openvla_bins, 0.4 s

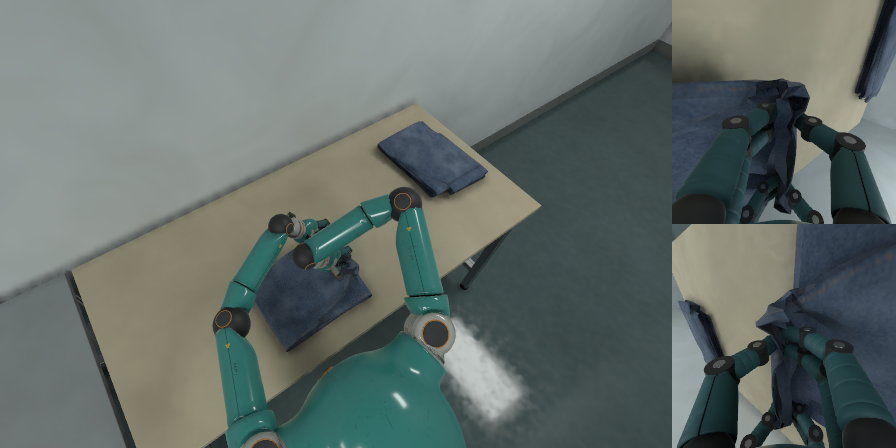R 27 120 1250, 48 14 87, -65 72 24, 1, tips 0 -14 144, 12 5 144, -12 4 146. L -43 34 1304, 49 12 86, 64 -72 -26, 1, tips 0 16 145, 12 -1 146, -12 -2 146. Base. Camera 1195, 3 -56 -83

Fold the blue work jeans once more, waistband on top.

127 129 128 128 128 128 0 128 128 128 128 128 128 128 128 128 127 129 128 128 128 128 0 128 128 128 128 128 128 128 128 128 128 128 128
